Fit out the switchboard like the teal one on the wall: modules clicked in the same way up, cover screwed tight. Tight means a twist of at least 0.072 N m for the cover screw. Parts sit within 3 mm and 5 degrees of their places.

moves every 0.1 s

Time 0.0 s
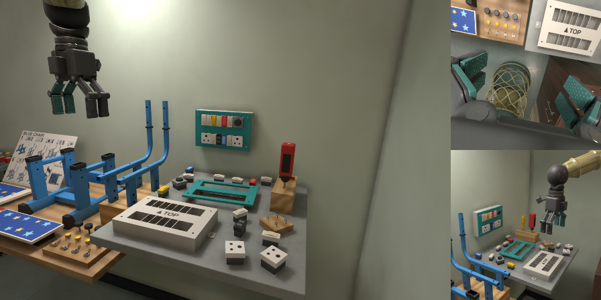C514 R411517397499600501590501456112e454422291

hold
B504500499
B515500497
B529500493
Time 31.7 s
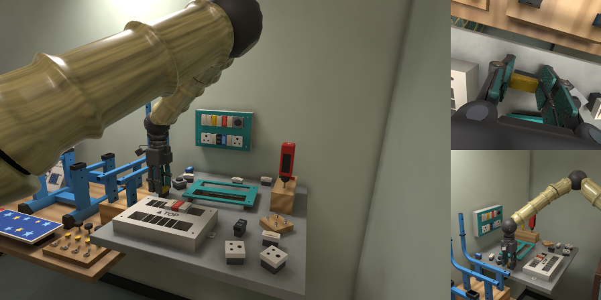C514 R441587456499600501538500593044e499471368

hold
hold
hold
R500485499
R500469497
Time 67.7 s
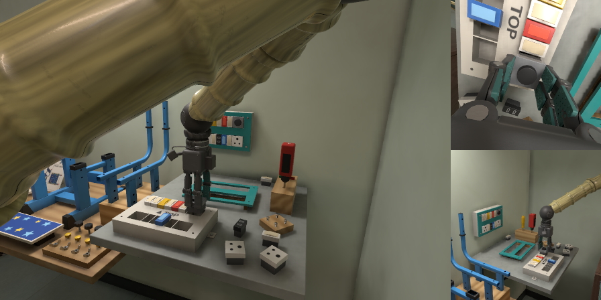C514 R480576409499600501533500594044e526464311

R500515500
R499515500
R500517500
R500516500
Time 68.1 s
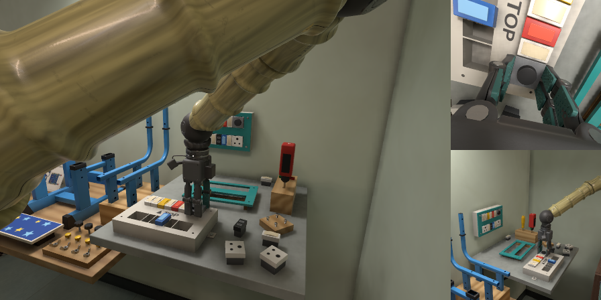C514 R480582409499600501533500594044e527466313

R500512499
hold
R501507499
R501502499
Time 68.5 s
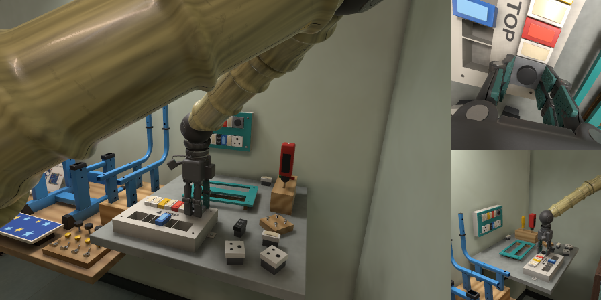C514 R480582409499600501533499594044e526466314

hold
R500501499
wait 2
R500501499500500500510
hold
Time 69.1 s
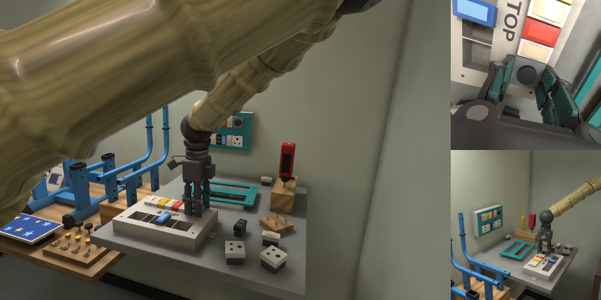C514 R480582409499600501533499594045e526466314

hold
hold
R500492501e501500496
R502478502500501500500e500496491
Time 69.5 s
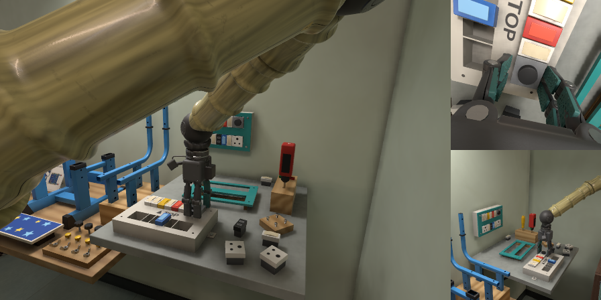C514 R480582408499600501533500594054e526466313

R511473512500508500500e497493495
R524481529500518500500e494494509
R534492543500525500500e493498522
R539498547500528500500e493501529
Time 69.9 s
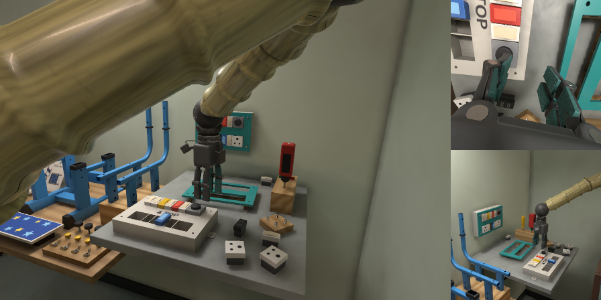C514 R490573419499600501554500584054e524464316

R540499546500529500500e493503532
R540499546500529499500e492504533
R540500547500529499500e490506535
R540501547501529499500e490508536
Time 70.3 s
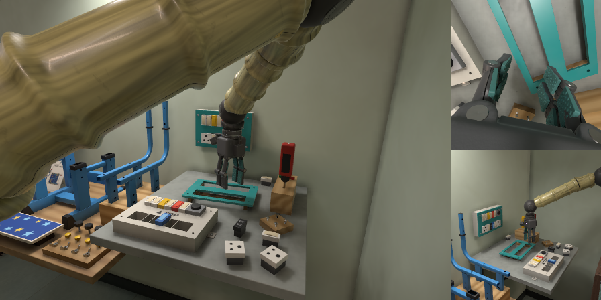C514 R507573439499600500584501554054e521466330

R541501547501529499500e489510537
R540500546501529499500e488513539
R539500547501529499500e487517541
R539500547501529499500e486519542
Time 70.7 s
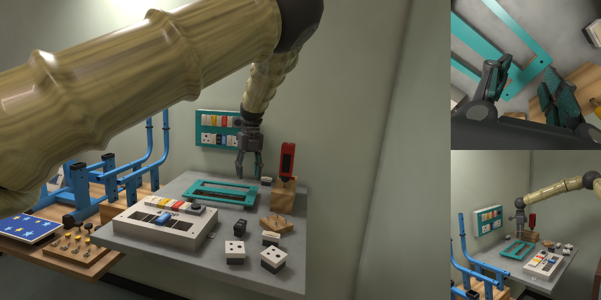C514 R522573457499600501598501519054e516472347

R539502546500529499500e485525544
R539504546500528499500e484533546
R533509539501524499500
R523514528501517499500
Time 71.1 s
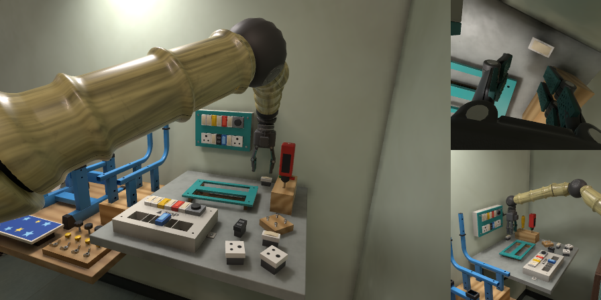C514 R539574477499600500597501478054e509485366

R513512515501509498500
R505507506501504498500
hold
hold
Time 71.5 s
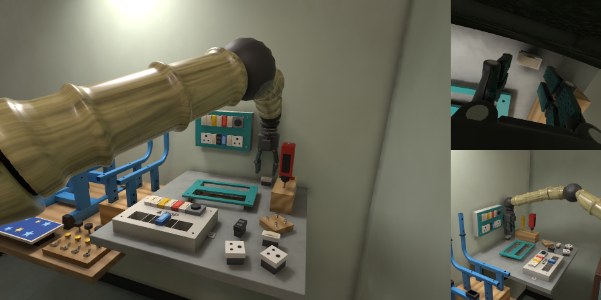C514 R544578482500600501594500465054e507490371

hold
R500508500
R499516499
R499520499
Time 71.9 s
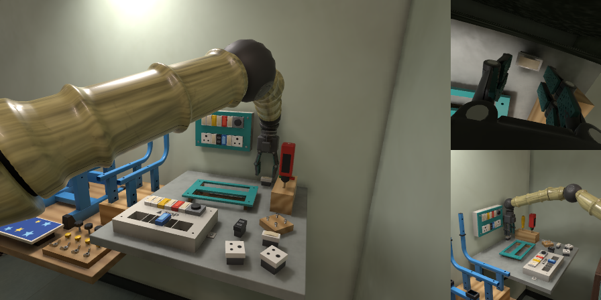C514 R544581482500600501594500465054e508491371

R500519500
R499512500500499500500
R499505500
hold
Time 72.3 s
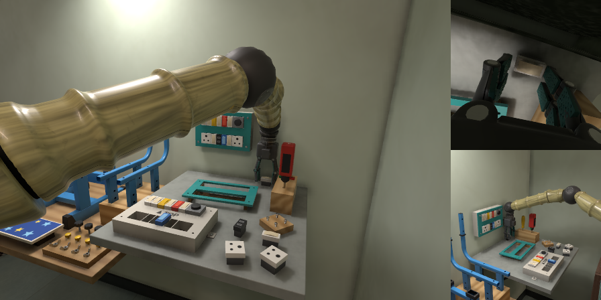C514 R544587482500600501594500466054e508494372

hold
R499499500500500500482
hold
hold
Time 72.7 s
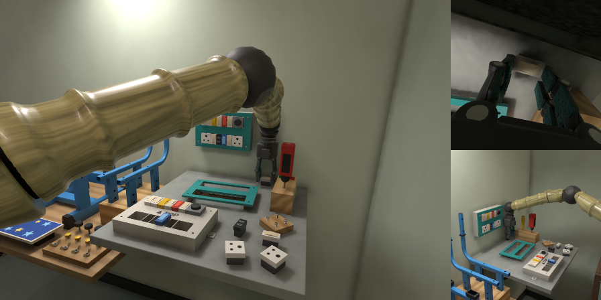C514 R544587482500600501594500466044e508494372

hold
R500500500
hold
R499500500500500500490
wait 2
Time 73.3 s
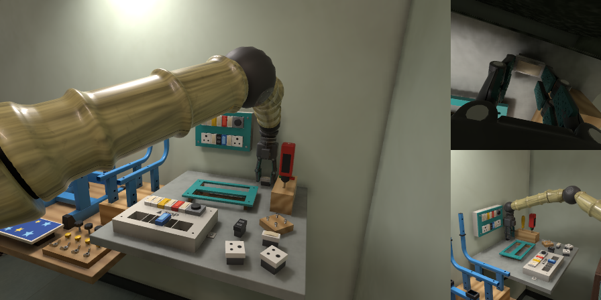C514 R544587482500600501594500466044e508494372

R500500500
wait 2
R499485500
R498469498
R490456489500495500500e503471482
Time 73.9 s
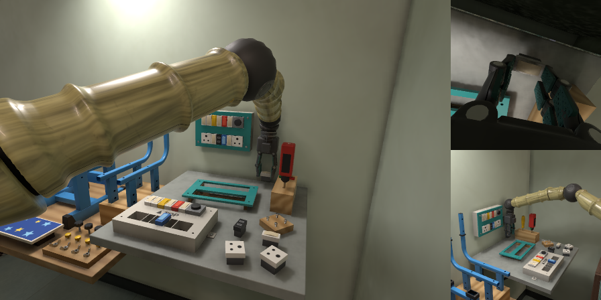C514 R543579481500600501594500467044e508490371

R481456477500489500500e508462469
R471470465500483500500e512459459
R464487457499478500500e514464455
R460497454499476501500e515472455
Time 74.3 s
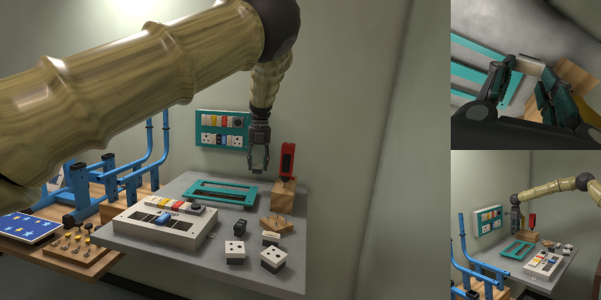C514 R532569468501600502599499489044e512474355

R460499453499476501500e513476456
R460500452499476501500e512481458
R460500452499476501500e511484460
R459501453499476501500e510487461
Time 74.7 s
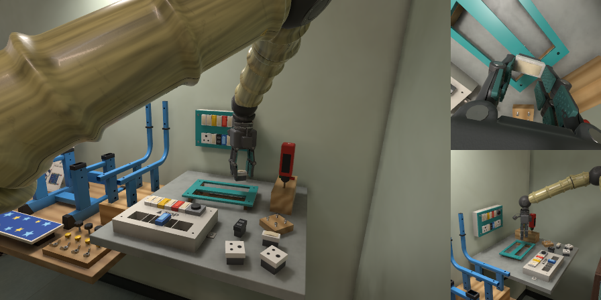C514 R513568446500600502596499528044e517464336

R459501452499476501500e509490463
R460501452499476500500e508492464
R460500452499476500500e508493465
R459500453499476501500e507495467
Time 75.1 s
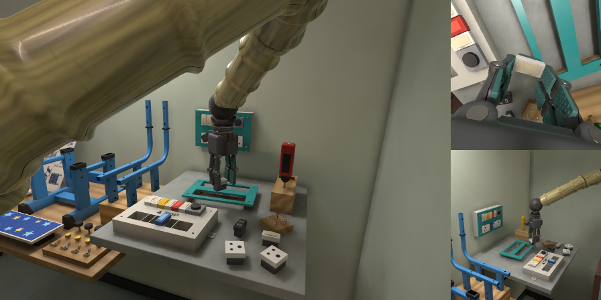C514 R496569425501600502580498560044e521460320

R459500453499476501500e507497468
R460500453499476500500e506499470
R460500453499476500500e505499472
R460502453499476501500e505501475
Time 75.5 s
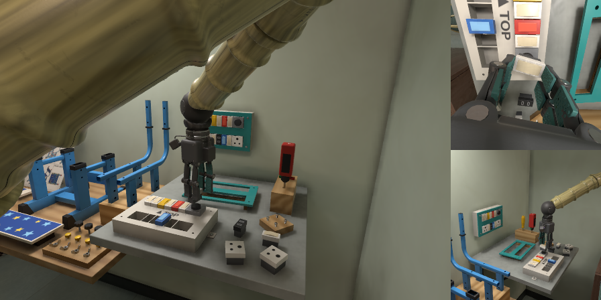C514 R479569405501600502554498584044e523459307

R462504456499478501500e505502479
R470508465499482501500e503503487
R480511477499488501500e503504495
R490508489499494501500e502504499
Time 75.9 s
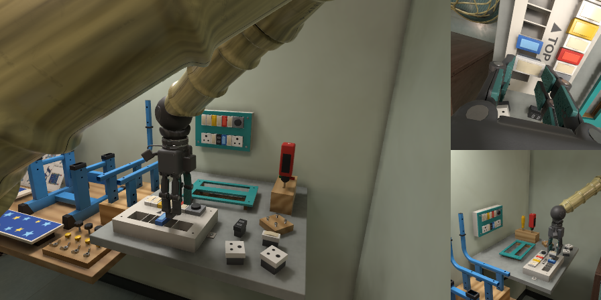C514 R469571393500600501535499594044e525459301

Re501502500
R499500499
hold
hold
hold
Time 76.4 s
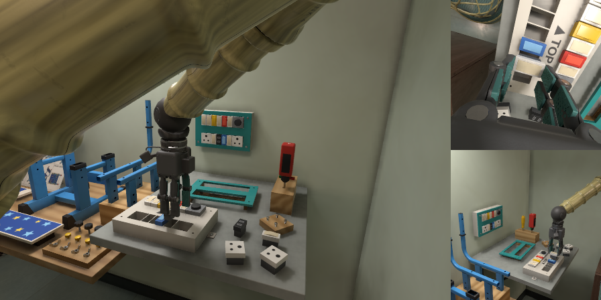C514 R468572392499600501534499594044e525460300

R499505500
R499510500
R499513500
R500513500
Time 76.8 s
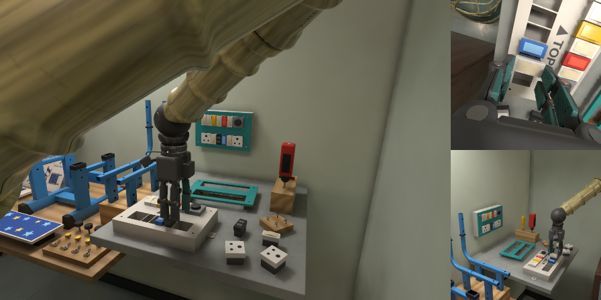C514 R468576392499600501534500594044e525460303

R500513500e502506507
R499514500e503507508
R500517500e502506509
R500518500e502506510
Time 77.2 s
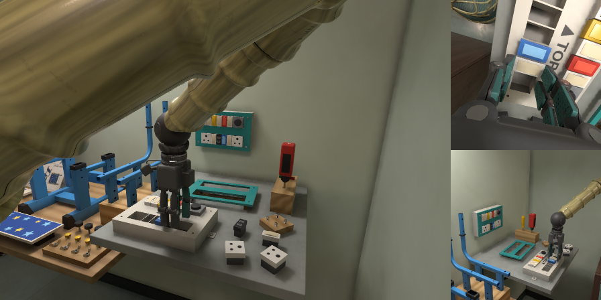C514 R468581392499600501533499594044e526462305

R500515500e501505509
R500512500e500503508
R500508499e500502504
R500503499e499500502
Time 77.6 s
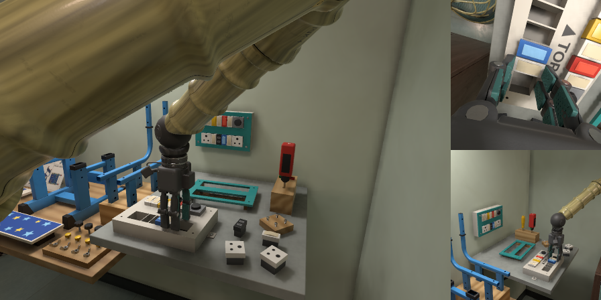C514 R468582392499600501533499594044e526463306

R500502499e499500502
Re499500502
hold
hold
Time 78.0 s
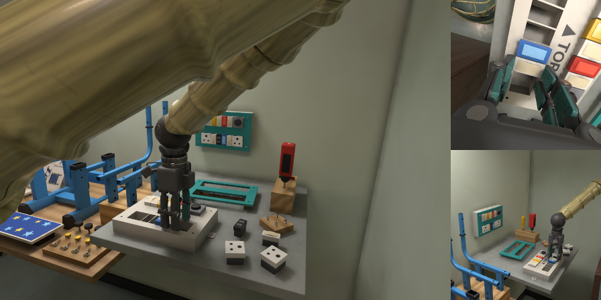C514 R468582392499600501533499594044e526463305

R500500500500500500500
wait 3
R500500500500500500510
hold
hold
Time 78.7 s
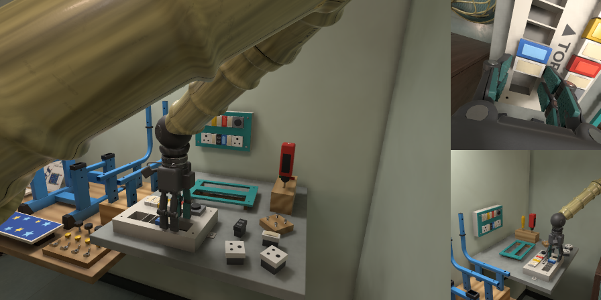C514 R468582392499600501533499594054e526463305

hold
R499499500
R501488499500502499500
R505474496499505499504
R520475488500519500500e501496464
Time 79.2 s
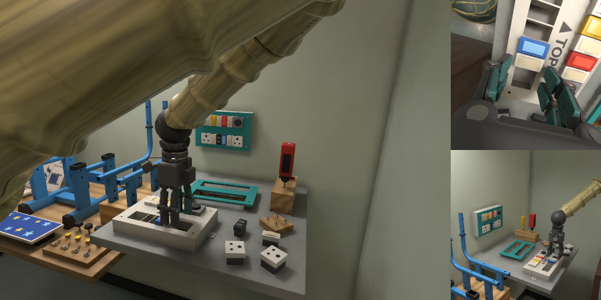C514 R469577391499600501537499593056e525460302

R538486478500535500500e506504450
R550496472500544500500e506509446
R551500472499547500500e505511447
R549502472499548500500e503513450
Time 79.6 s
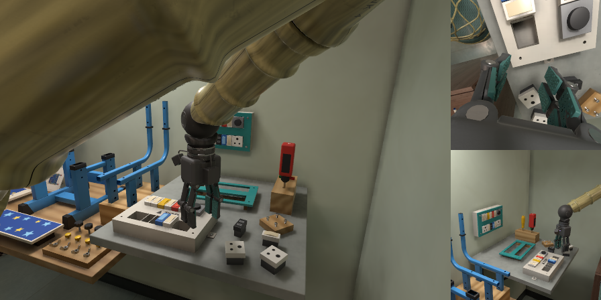C514 R488573381499600501582500557058e528464279

R548504473499546499500e502513454
R540509478499537499500
R529515484499527499500
R515512492499515499500
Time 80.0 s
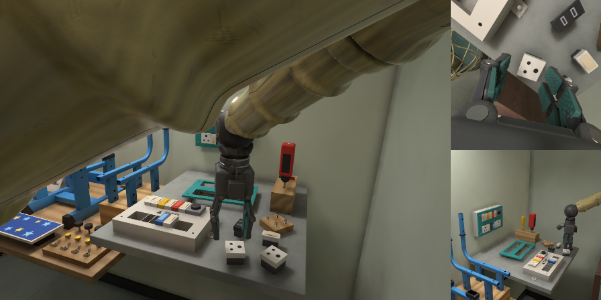C514 R505577371499600501600501505058e529470264

hold
R500500500
hold
hold
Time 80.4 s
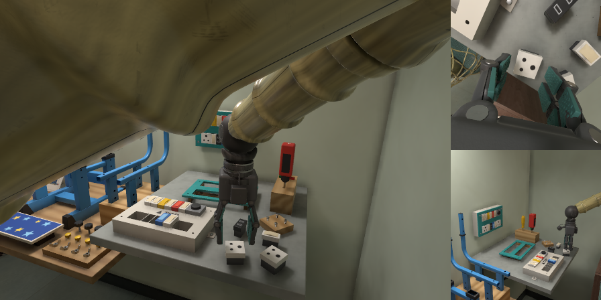C514 R506578371499600501600501500058e529470264

R500506500
R500514500e505506503
R500519500
R500520500
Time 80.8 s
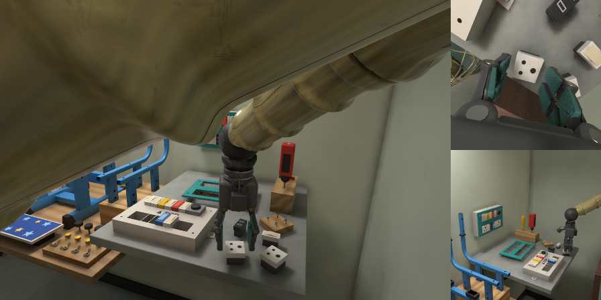C514 R506584371499600501600501501058e530471266

R500514500
hold
R499500500
R499500500501500500478
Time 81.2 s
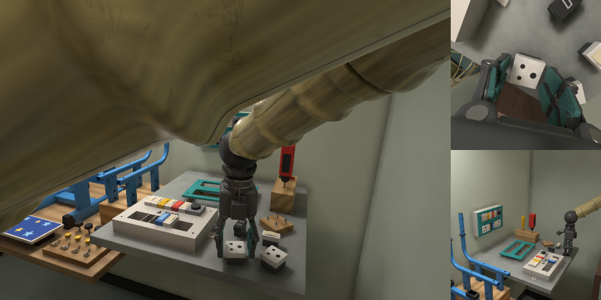C514 R506587371499600501600501501058e531472268

hold
hold
hold
hold
